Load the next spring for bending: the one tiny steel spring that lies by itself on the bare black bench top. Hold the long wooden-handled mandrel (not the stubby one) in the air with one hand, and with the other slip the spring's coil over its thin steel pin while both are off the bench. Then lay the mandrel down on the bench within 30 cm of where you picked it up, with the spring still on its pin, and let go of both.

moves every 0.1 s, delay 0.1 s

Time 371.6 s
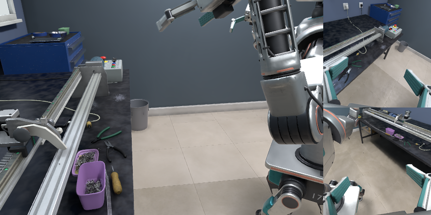C523 R599536550459554427409481537144e657561649 L513514436448553567579499562144e570559373

hold
Re506493504
Re514482511
Re522472516
Re526466517
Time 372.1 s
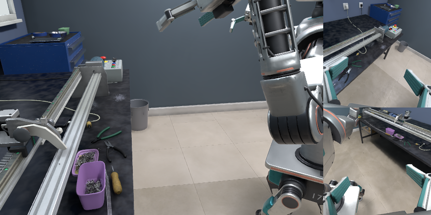C523 R599536550459555427409481537144e658559650 L513514436448553567579499562144e570559373

Re527464516
Re527463514
Re527463511
Re526463509
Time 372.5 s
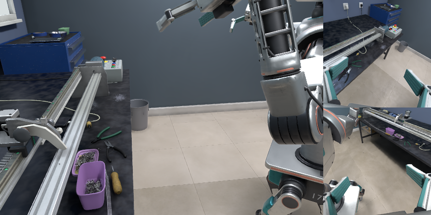C523 R599536550459555427409481537144e667548655 L513514436448552567579499562144e570559373

Re525464507
Re523465505
Re522465503
Re521465501
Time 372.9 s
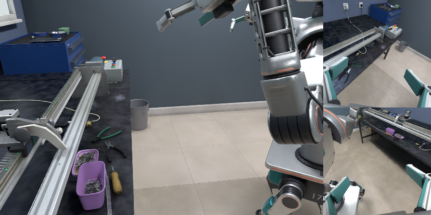C523 R599536550459555427409481537144e675536658 L513514436448553567579499562144e570559373

Re520465499
Re519467498
Re518468497
Re518468496
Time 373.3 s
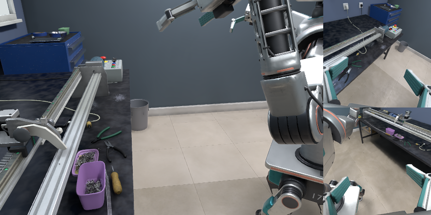C523 R599536550459554427409481537144e681525657 L513514436448552567579499562144e570559373

Re517469495
Re515469493
Re514470492 Le500500500
Re514470491
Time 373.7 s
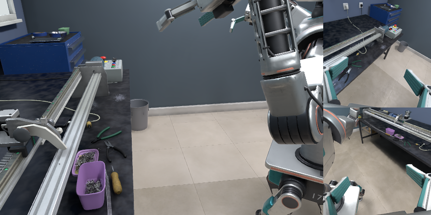C523 R599536550459554427409481537144e686515656 L513514436448552567579499562144e570559373

R499500500500501500460e512472490 L499501500500500500460
R496502497498502499460e505480492 L497504497502497498460
R492506492495503497460e494488493 L495509493503493495460
R485512483491505493460e481496496 L490517487507486490500
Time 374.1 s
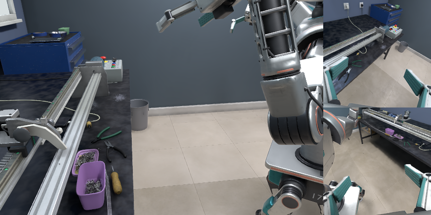C523 R599537550458554427409482538129e690506653 L513515435447552567578498563137e570559373

R478517475487507490460e469499495 L486526482510479485460
R471523467482510487460 L482535476513472480460
R466527461478512485460 L478541471515468477460
R463530458476513483480 L476544468517465475463
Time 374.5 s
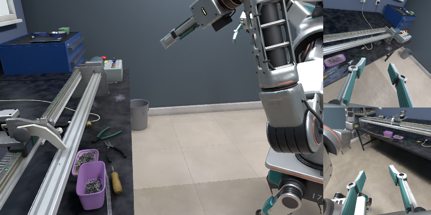C523 R591542542458547422412499547052e682505651 L508524429442555560559478578050e571565374

R462530457475514483500 L476546467517463474500e513517498
R461531457475514483500 L476546467517463473500e517510493
R461531456475514483500 L476547467517463473500e518504490
R460532456475514483500 L476546466517462474500e517499489
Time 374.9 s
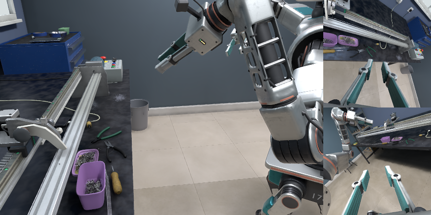C523 R579552528454533418422529555046e662509647 L500538419438563546514451586027e575572374

R460532456475515482500 L476547466517462474500e514496490
R460531457475515482500 L476547467517462474500e511491490
R461531457475515483500 L477547467518462474500e507489492
R461531457475514483500 L477547467517462474500
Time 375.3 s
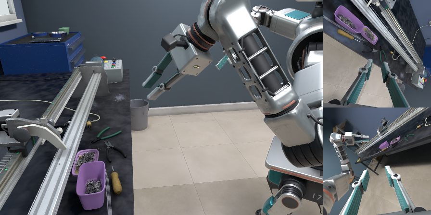C523 R565562514446519418439558554046e642522639 L492553409442574534463439570027e580571371

R460532457475514483500 L477547467517463474500
R460531456475514482500 L477546467517463474500e494483498
R461531456475515482500 L477546467518463474500e491481499
R461531456475515482500 L477546468517462474500
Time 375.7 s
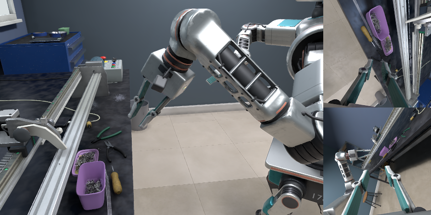C523 R552572501436508423460581542046e627545628 L484569398454584527423447535026e579567369

R461531458475515483500 L478546469517463474500
R463529462477513484500 L479542471515465476500
R468525466480512486500 L482537474514469479500
R476520474484509489500 L486527479511476484500
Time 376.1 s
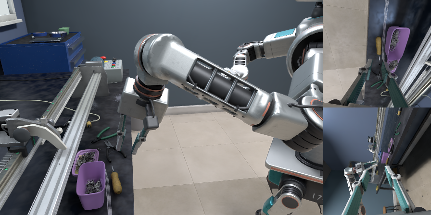C523 R539582487426501432481596523046e621570611 L476583389470591528405471492026e574559370

R483514481488507492500 L490519485507483489500
R490508490 L494510491504490495500
R495504495 L497504495
hold
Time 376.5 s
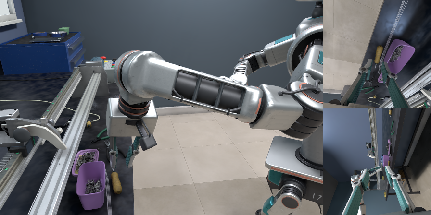C523 R534586482422499438490599511046e621583599 L473590384476592530405484472026e570552371

hold
hold
hold
L499506500
L498513500
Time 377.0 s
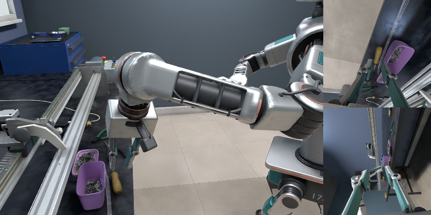C523 R533587481422499438491599511046e621583598 L473590384475592530406484471027e570552371

L496523499
L495529498
L494533498
L494533498500499500500
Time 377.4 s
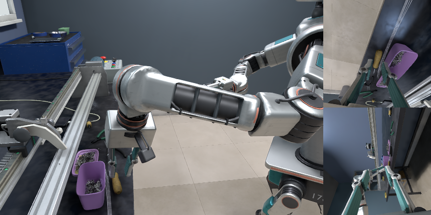C523 R533587481422499438491599511046e621583598 L472597383475592530406484471027e570555372

L495529500
L495523501
L496516502e496511505
L497510502
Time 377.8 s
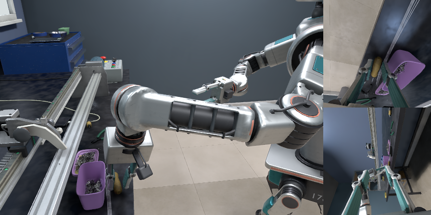C523 R533587481422499438491599511046e621583598 L470606383475592530406485470026e569559374

L498506501
hold
L500501500
L500501500500500500473
hold
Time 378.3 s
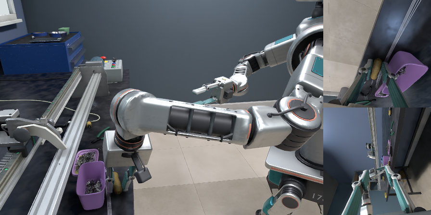C523 R533587481422499438491599511046e621583598 L470608384475592530406484470026e569561375

hold
hold
hold
hold
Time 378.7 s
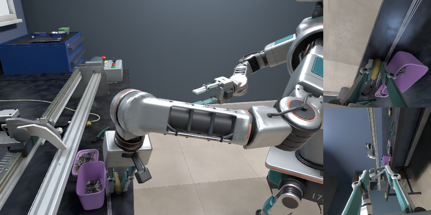C523 R533587481422499438491599511046e621583598 L470608384475592530406484470021e569561375

L500500500
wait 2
L500495499
L501489499
L503479499
L506471500
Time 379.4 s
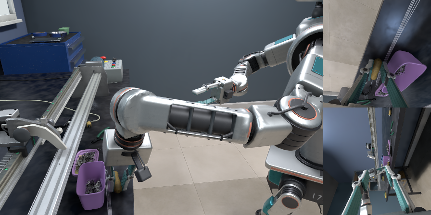C523 R533587481422499438491599511046e621583598 L470606383475592530406484470021e569561375

L511467506501499500500
L517467515502498499500
L525474529502496499500e516514492
L531480541503495498500e517528496
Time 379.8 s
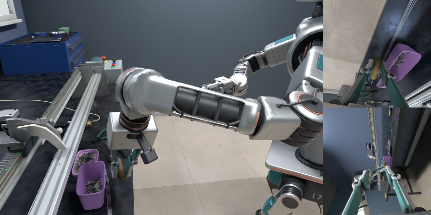C523 R533587481422499438491599511046e621583598 L474596386475592530406485468021e571557372

L537487550504493498500e520537498
L540490555505492498500e520537500
L543492558505492498500e518535502
L543493560505492498500e516531503
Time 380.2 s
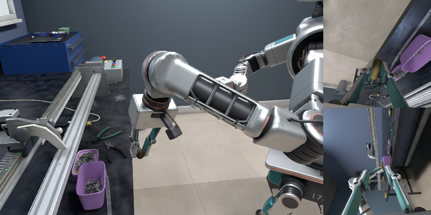C523 R533587481422499438491599511046e621583598 L486591402473591531409487461021e577567371

L543493561505492498500e515523501
L543494561505492498500e511518502
L543493561505492498500
L543494562505492498500e505514504
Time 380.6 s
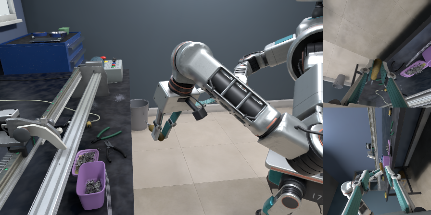C523 R533587481422499438491599511046e621584598 L500589420471590532413490451021e582576371

L543494562506492498500e502509504
L543494562506493498500e497508506
L543494562506493498500
L542494561506493498500
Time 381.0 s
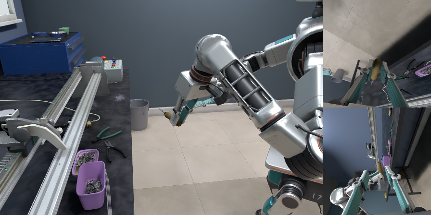C523 R533587481422499438491599511046e621583598 L514587439469589534418494443021e584580372

L538494557505493498500
L534495550505494498500
L527496539504495498500
L519497528
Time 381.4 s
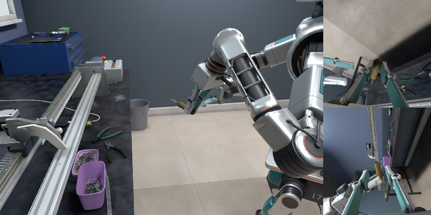C523 R533586481422499438491599511046e621584598 L527585457468588535423498436021e579581375

L511498517
hold
hold
hold
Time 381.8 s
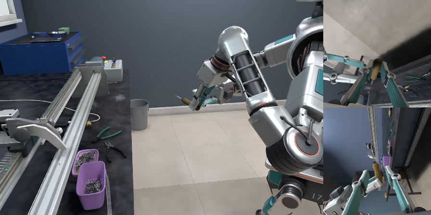C523 R533587481422499438491599511046e621584598 L531585462468588536424500435021e575581378

hold
R497499496
R493499492500501500500
R487498487
R483499485501501501500e491493480
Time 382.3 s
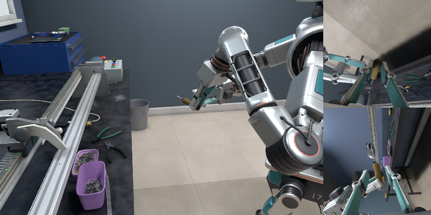C523 R533586480421499438491599511046e620583597 L531585462468588537424500435021e575581378

R482499484
R483499485
R486500487
R488500491
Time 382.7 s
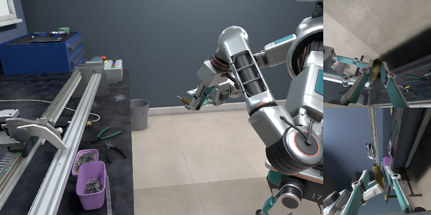C523 R527586476421499439490599512046e618582591 L531585462468588536424500435021e575581378

hold
hold
R499500499
R500500499500500500460
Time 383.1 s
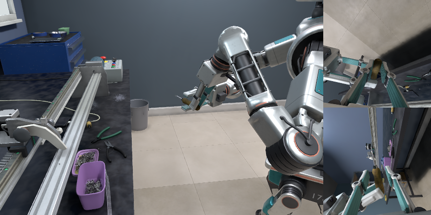C523 R524586473421499439490599512046e616581587 L531585462468588537424500435021e575581378

R500500499500500500460
R500500500500500500460
R500500500500500500465
hold
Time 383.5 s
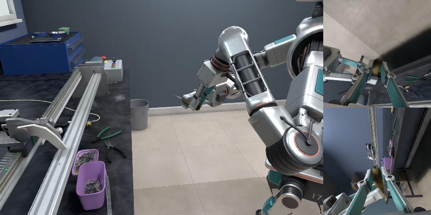C523 R524586473421499439490599512021e616581587 L531585462468588537424500435021e575581378

hold
hold
hold
L500500500500499500517
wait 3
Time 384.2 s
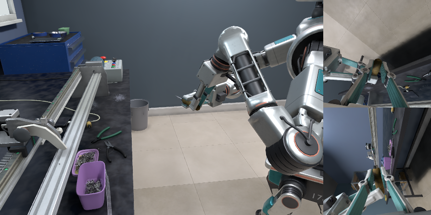C523 R524586473421499438490599511020e616581587 L531585462468588536424500434021e575581378

hold
hold
L501497499
L503493497
L504486494
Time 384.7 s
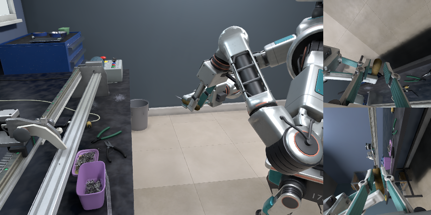C523 R524586473421499439490599512020e616581587 L531585462468588536425500434038e575581378

L505479491
L499477488
L486481486
L469489485
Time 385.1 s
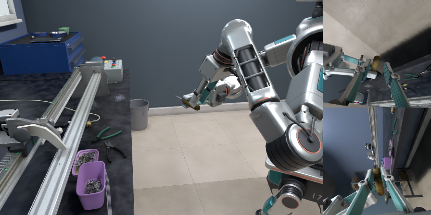C523 R524586473421499439490599512020e616581587 L532579460468587536425500434038e575577376

L452498485
R500500500501500500500e501503500 L453503487
R500500500e505510498 L467504491
Re509517496 L484502496500500501500
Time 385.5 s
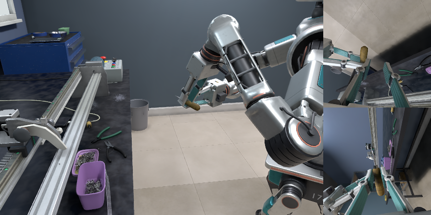C523 R524586473421499439490599512020e616581587 L520577455469588536425501434038e573573376

Re511522494
Re511522494 L496501499500500501472
R499500500503499503500 L480504495500499500500
R499500500507497507500 L460508491499497499500
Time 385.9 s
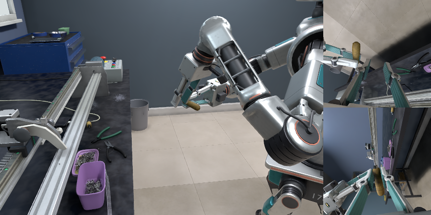C523 R524586473421500439490599513020e619587586 L515577454468588537424500434038e572573376

R499500500513495511500 L444511487498495498500e484487506
R498501500517494514500 L437514484498492498500
R498501499520493516500 L435515483497490497500
R498501499522492518500 L435516482497488497500
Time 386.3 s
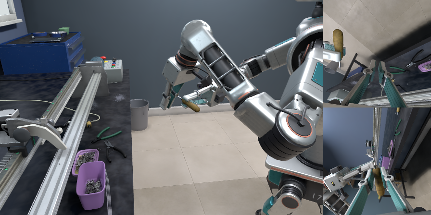C523 R524586473424499435480595523020e618585587 L501580451469589534427501431010e568569378

R498501499522492518500 L434516482497488497500
R498501500523491518500 L434517482497488497500
R498501499523492518500 L434517482496488497500
R497501500523492518500 L434516483496488497500e468490534
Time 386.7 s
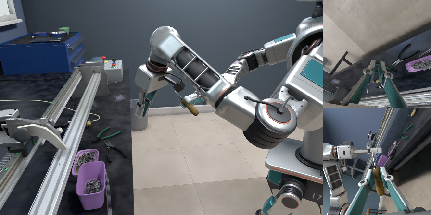C523 R523586473429502429459581543020e615577590 L479586446470591527437502423010e559565384

R498501499522492518500 L436516484496488497500e468483535
R498500499522492518500 L437517484496488497500e469477536
R498501499522492518500 L445519487497490498500e472480535
R498501499523492518500 L454522490497492499500e477486532
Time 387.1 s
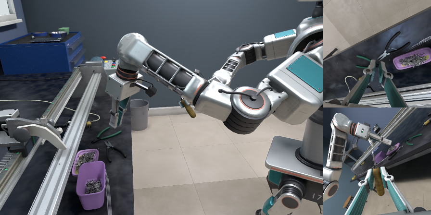C523 R522587473435507424441557556020e612567591 L458591441471594520447502415010e549561396

R498501499522492518500 L467526496498495500500e485494524
R498501500521492517500 L477528500e491501517
R498501500516494513500 L486525503
R499500500511496509500 L491519503
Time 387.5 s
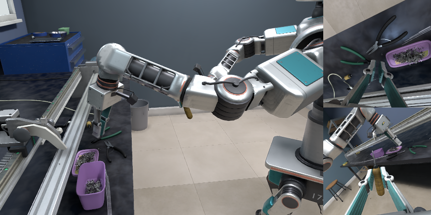C523 R522587472440515421427529562020e609558590 L446599439472595516453501412010e543557406

R500500500506498505500 L495512502
hold
R500500500
hold
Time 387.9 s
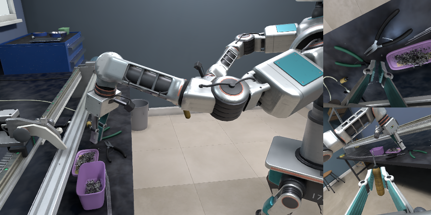C523 R521587472441518421423517561020e609554589 L444604440471595515453500412010e542559408

hold
hold
L499503501499500499500
L498506501499500497500
L498510502498500496500
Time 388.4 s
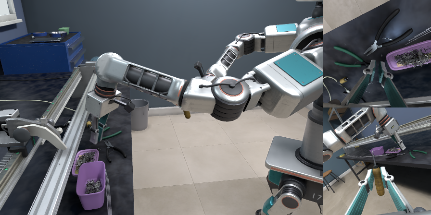C523 R521587472441518421423517561020e609554589 L444605440471595515453500412010e542559408

L498511501498500496500
L499511501e496496508
L499510500e498497503
L499507500
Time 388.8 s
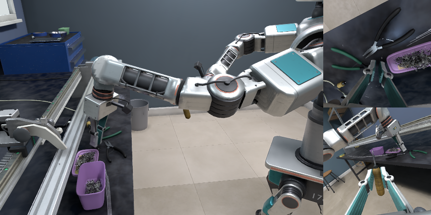C523 R521587472441518421423517561020e609554589 L443608440475596513453500412010e540558412

L500505500
hold
hold
L500501500
